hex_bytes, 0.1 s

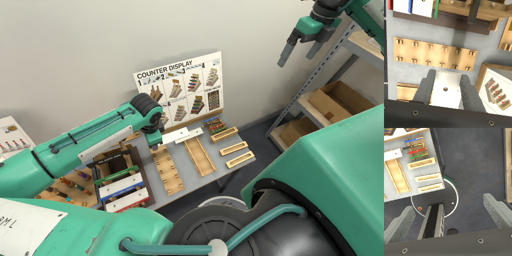R 353 325 493, 0 100 0, 92 0 39, 110. L -120 590 319, -5 100 4, -44 -5 90, 40. Base. Camera 1580, 4 83 55, 100 -5 0

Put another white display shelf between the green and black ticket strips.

8007FC7FF8008008000009327F27EC7F8817803AB6800800800
